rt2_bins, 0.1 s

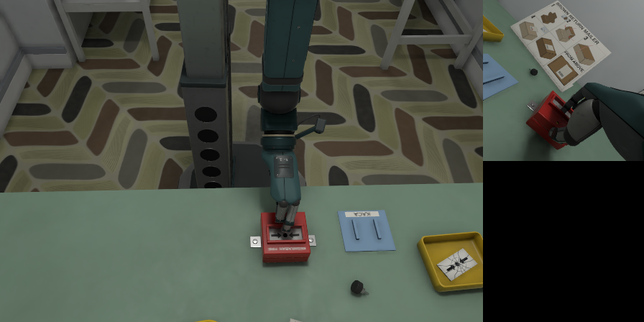R 89 -507 49, -1 -23 -97, 5 -97 23, 20, tips 15 22 124, 15 69 125, 7 45 63. Base. Camera 15 -859 701, -1 60 -80, 100 3 1

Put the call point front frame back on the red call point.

0 128 128 128 128 128 128 242 128 124 129 128 132 129 128 128 128 128 128 128
